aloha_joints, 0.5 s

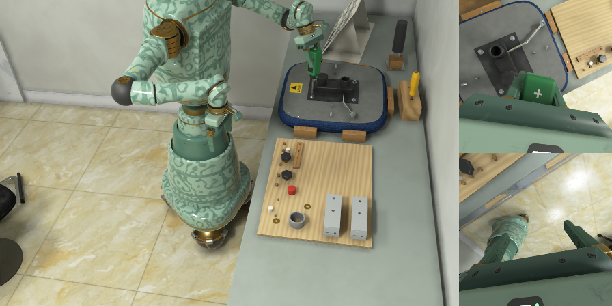R joints 93 87 -90 123 121 -105 69, 359 -407 202, -1 0 -100, 0 -100 0, 110. L joints 59 25 -42 114 99 -137 87, 512 120 239, 38 -15 -91, -36 -93 0, 42. Torso joints 332. Base. Camera 1085 -1615 1367, -38 65 -66, 89 45 -6
[1.029, 0.443, -0.739, 1.985, 1.722, -2.387, 1.524, 0.38, 1.632, 1.521, -1.576, 2.145, 2.115, -1.838, 1.202, 1.00, 0.332, 0.000, 0.000, 0.000]

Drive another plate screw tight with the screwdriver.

[1.010, 0.441, -0.732, 1.985, 1.702, -2.371, 1.506, 0.01, 1.632, 1.519, -1.576, 2.143, 2.116, -1.839, 1.202, 1.00, 0.332, 0.000, 0.000, 0.000]
